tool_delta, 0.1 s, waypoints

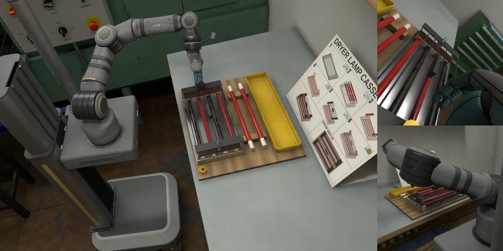R -76 872 915, 0 100 0, -4 0 -100, 37, tips 13 14 104, 19 64 105, 5 64 105. Base. Camera 1009, -11 78 62, 99 13 0

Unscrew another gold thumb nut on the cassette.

R500482517501499519499t499500500m500499500 B501500500
